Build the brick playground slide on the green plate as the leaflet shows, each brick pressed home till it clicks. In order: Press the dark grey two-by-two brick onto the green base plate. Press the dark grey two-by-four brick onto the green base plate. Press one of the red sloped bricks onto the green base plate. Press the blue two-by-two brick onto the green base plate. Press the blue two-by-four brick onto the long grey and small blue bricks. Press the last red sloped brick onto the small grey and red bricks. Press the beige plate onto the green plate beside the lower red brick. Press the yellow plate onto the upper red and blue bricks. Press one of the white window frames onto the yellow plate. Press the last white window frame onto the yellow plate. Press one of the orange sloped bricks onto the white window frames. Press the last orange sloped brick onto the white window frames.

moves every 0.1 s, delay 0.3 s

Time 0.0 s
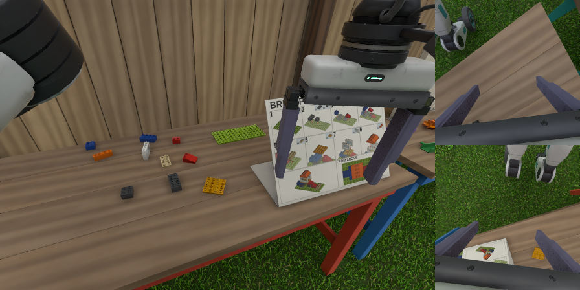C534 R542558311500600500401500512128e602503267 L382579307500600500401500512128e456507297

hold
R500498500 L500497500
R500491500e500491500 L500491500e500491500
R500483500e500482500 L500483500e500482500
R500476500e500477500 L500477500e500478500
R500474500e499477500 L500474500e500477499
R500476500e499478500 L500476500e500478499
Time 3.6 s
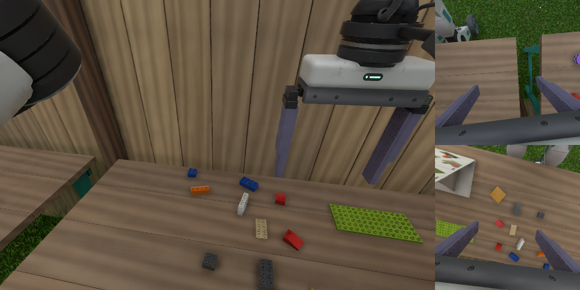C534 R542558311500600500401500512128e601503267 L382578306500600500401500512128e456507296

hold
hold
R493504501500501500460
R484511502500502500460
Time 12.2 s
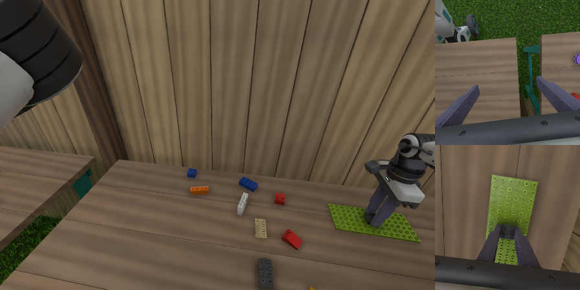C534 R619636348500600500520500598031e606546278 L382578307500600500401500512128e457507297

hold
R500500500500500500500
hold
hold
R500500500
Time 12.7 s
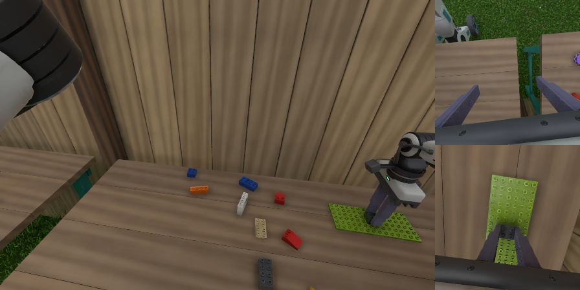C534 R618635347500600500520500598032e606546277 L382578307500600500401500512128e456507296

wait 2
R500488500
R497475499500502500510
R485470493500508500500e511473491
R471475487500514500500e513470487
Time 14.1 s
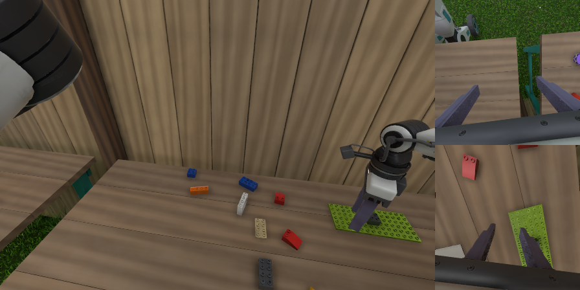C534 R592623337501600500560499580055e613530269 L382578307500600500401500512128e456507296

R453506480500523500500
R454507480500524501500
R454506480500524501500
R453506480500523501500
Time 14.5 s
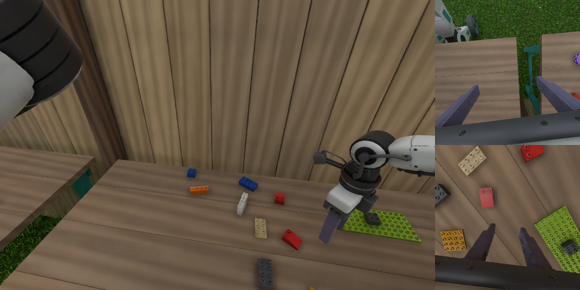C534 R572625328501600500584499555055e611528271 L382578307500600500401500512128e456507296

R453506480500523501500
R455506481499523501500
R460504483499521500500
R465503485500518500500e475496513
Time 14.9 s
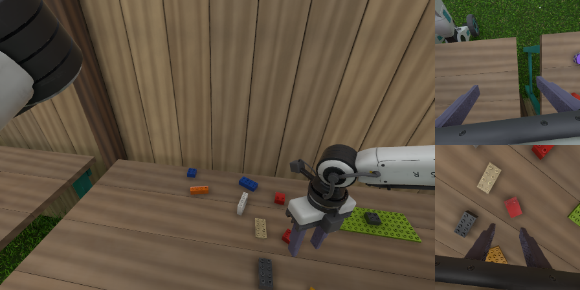C534 R551628319501600500597499523055e604527277 L382578307500600500401500512128e456507296

R474502489500513500500
R483501493500508501500
R492500496500504501500
hold
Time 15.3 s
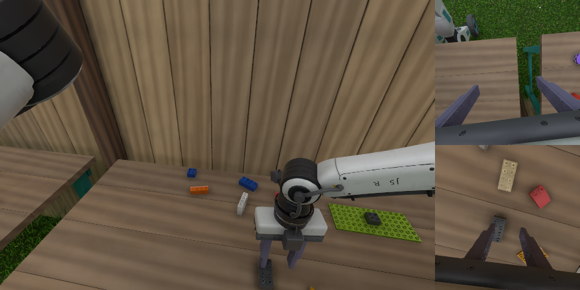C534 R533630312501600500600499492055e593527284 L382578307500600500401500512128e456507296

hold
hold
R500505501
R500511501
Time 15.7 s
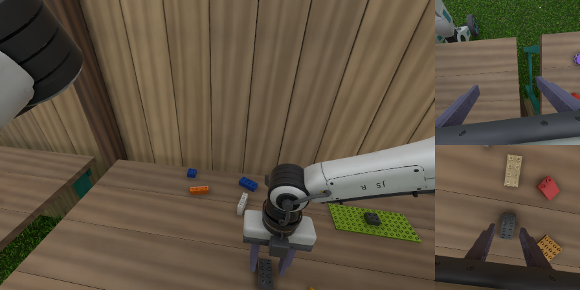C534 R529630310500600500599500485055e590526285 L382578307500600500401500512128e456507296

R500515500
R500516500500500500460
R500512500500500500460
R500507500500500500460
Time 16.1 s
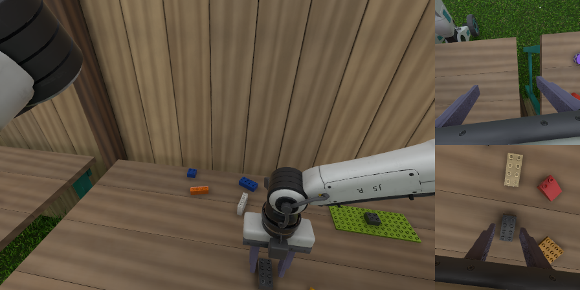C534 R529633310500600500599500485055e589528285 L382578307500600500401500512128e456507296

R500503500500500500460
R500501500500500500469
hold
hold
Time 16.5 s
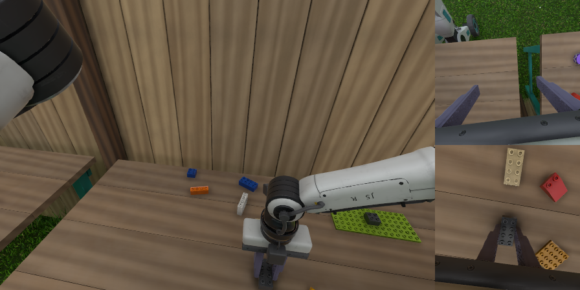C534 R529637310500600500599500485031e588531286 L382578307500600500401500512128e456507296

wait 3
R504490502
R511479506
R525474514500501500500
R538477521
R545483526
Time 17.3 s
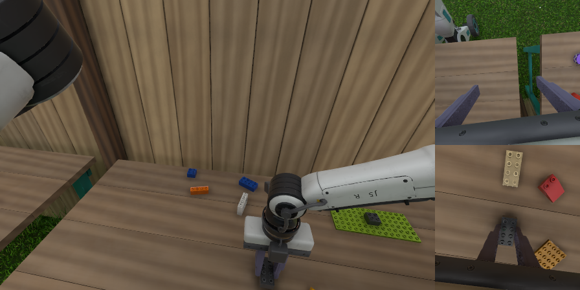C534 R530635311500600500599500485031e589530286 L382578307500600500401500512128e456507296

R547488527500501500500e522497485
R549491527
R549494527
R549498527500501499500
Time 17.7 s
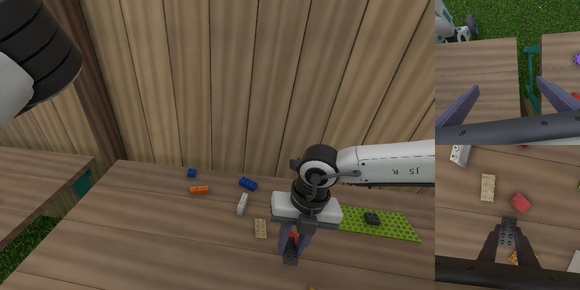C534 R547626320499600499599500484031e600526280 L382578307500600500401500512128e456507296

R549499527
R549500527
R548503527
R548506528501501500500
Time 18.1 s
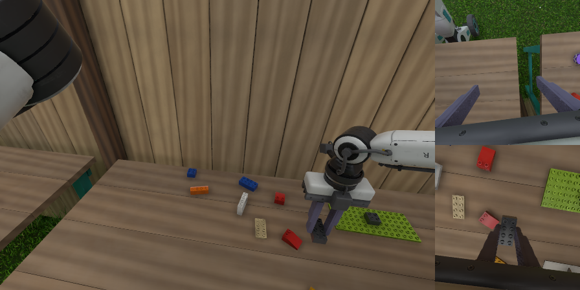C534 R568623332500600499598500482031e607528275 L382578307500600500401500512128e456507296

R547508527
R542511524
R534513520
R522514513
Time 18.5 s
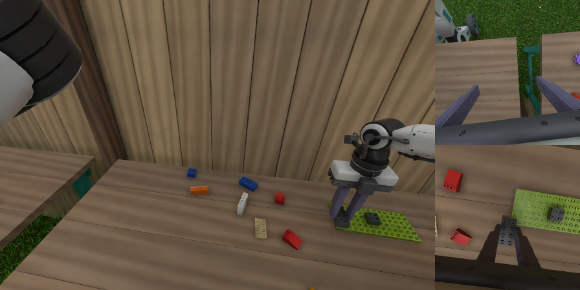C534 R589625343499600499598501481031e608533274 L382578307500600500401500512128e456507296

R511513507501501499500
R504510503
R501507501500500499500
hold
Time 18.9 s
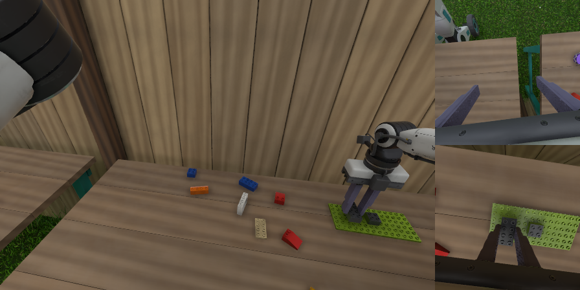C534 R602631350499600499598501481031e604541278 L382578307500600500401500512128e456507296

hold
hold
hold
R499501500
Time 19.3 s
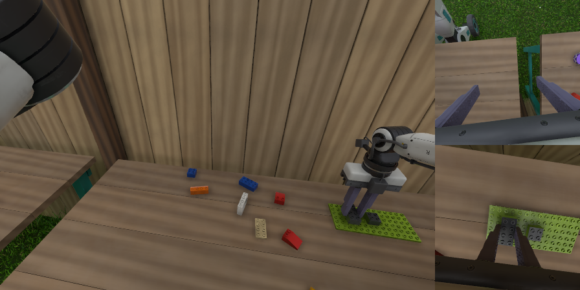C534 R603633351500600500598500481031e603543279 L382578307500600500401500512128e456507296

R499502500
R499503500
R500503500
R500503500
R500504500
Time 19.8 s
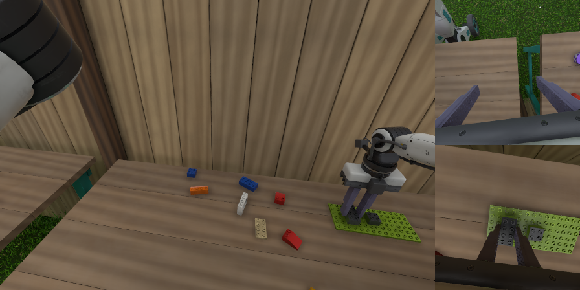C534 R602634351500600500598500481031e603543279 L382578307500600500401500512128e456507296

R500505501
R500507500
R500509500
R500512500
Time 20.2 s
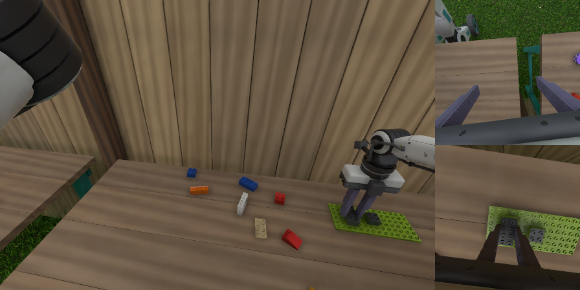C534 R602635351500600500598500481031e603544279 L382578307500600500401500512128e456507297

R500515500
R500517500
R500515500
hold
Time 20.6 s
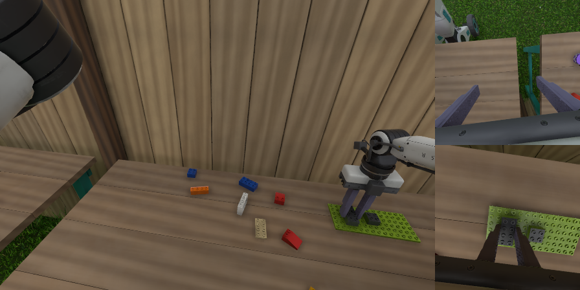C533 R603635351500600500598500480031e603545280 L382578307500600500401500512128e457507297

hold
R500508500
R500502500500500500514
R500501500
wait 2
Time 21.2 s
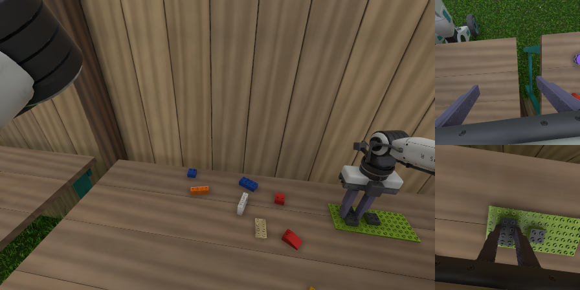C533 R603636351500600500598500480031e603545280 L382578307500600500401500512128e457507297

hold
hold
hold
hold
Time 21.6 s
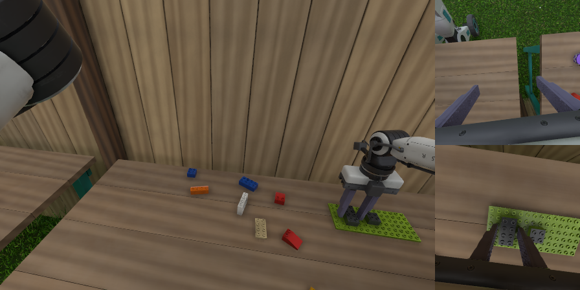C534 R602636351500600500598499480045e603545280 L382578307500600500401500512128e456507296

R500489500
R498480499500499500510
R489478496500494500500e505483497
R478483492500487501500e506483496
R468490489500481501500e504484497
R461497487500478500500e502490498
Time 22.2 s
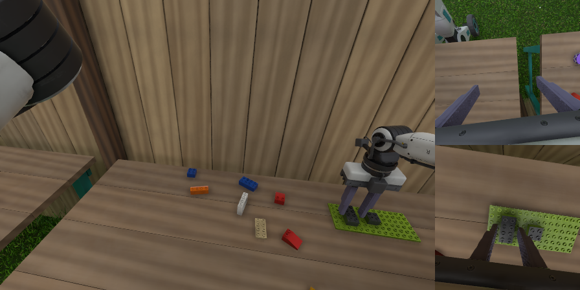C534 R602631351501600500598500481045e604542279 L382578307500600500401500512128e456507296

R457501486500476500500e498493502
R457503486499476500500e496496502
R458504486499476500500e493498505
R458505486500476501500
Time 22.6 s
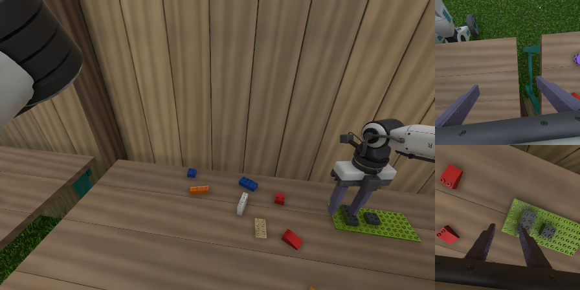C534 R589627346500600500600500507055e606536277 L382578307500600500401500512128e456507296

R458504487500476501500
R459504487500477500500
R463504488500480500500
R469503489499483501500
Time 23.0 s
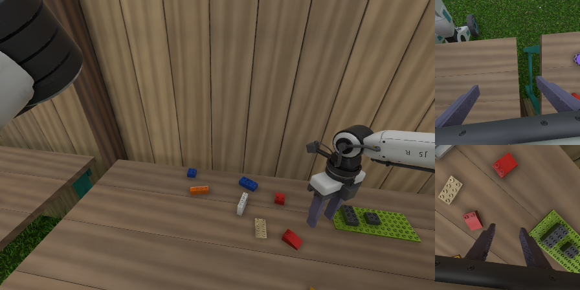C534 R571628340500600500591500542055e603534278 L382578307500600500401500512128e456507296

R478502492499488501500
R486501496500492500500
R493500498500496500500
hold
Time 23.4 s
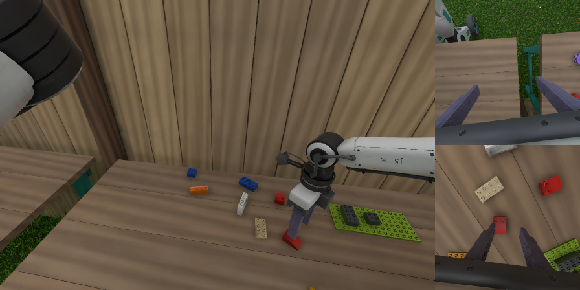C534 R555630335500600500574500568055e599534282 L382578307500600500401500512128e456507296

hold
hold
R500505500
R500510500
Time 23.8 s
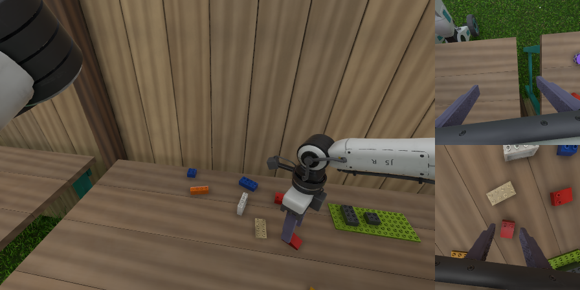C534 R551630334500600500568500573055e597534283 L382578307500600500401500512128e456507296

R500515500
R500517500500500500460
R501513500500500500460
R501507501501500500460
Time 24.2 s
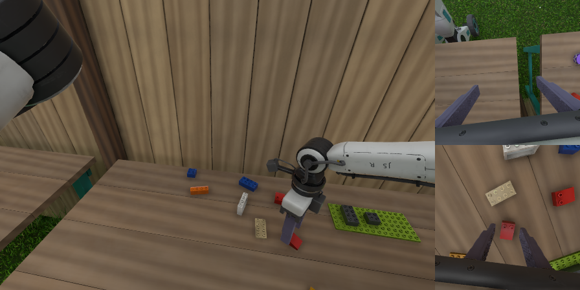C534 R551633334500600500568500573055e597535283 L382578307500600500401500512128e456507296

R500503500
R500501499500500500468
hold
hold
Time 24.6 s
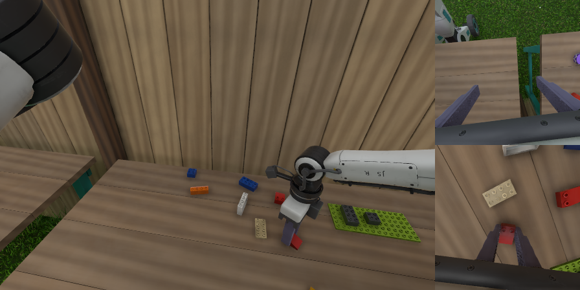C534 R551638334500600500568500573031e596538284 L382578307500600500401500512128e456507296

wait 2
R504490500
R511479502500498500500
R525474505500494500500e514485490
R539476507500491500500
R548481508499490500500
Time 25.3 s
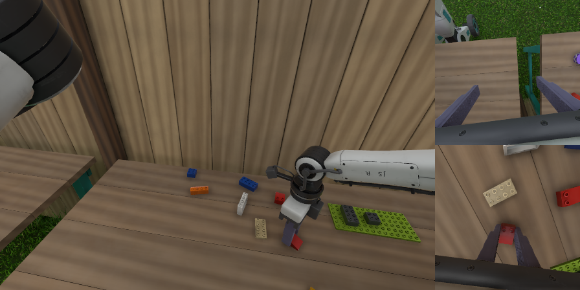C534 R552636334500600500568500573031e597537283 L382578307500600500401500512128e456507296

R551486508499490500500
R551490509500489500500
R552492509501489500500
R553495509500489499500
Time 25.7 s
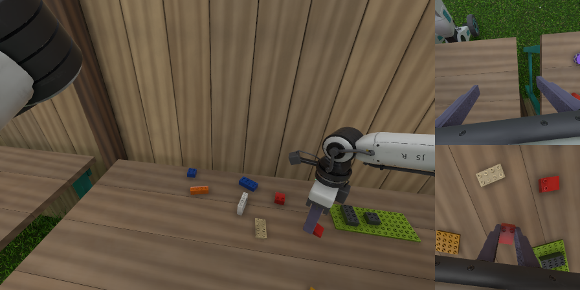C534 R567626337500600500559500581031e605533277 L382578307500600500401500512128e456507296

R553498509500489499500
R552500509500488500500
R553502509500488500500
R552505509500489499500
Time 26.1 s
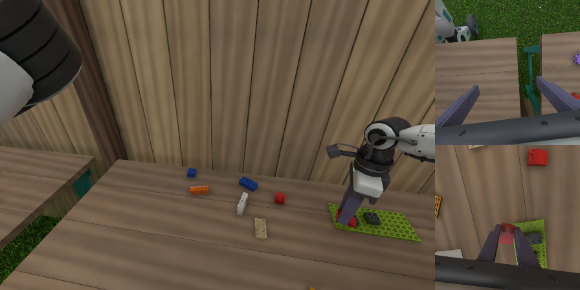C534 R589622340500600500545500589031e612534272 L382578307500600500401500512128e456507296

R550509509501489499500
R541513507501491499500
R530517505500493499500
R516518504
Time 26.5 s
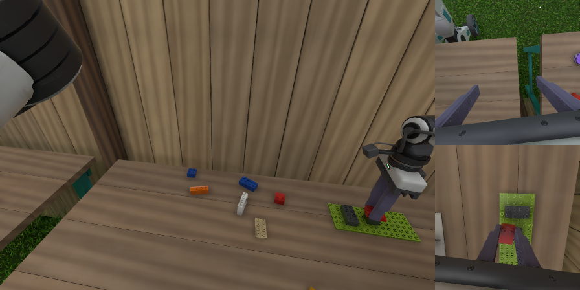C534 R612623344499600499530501595031e613539271 L382578307500600500401500512128e456507296

R505516502
R501511501
R500506500
R500503500
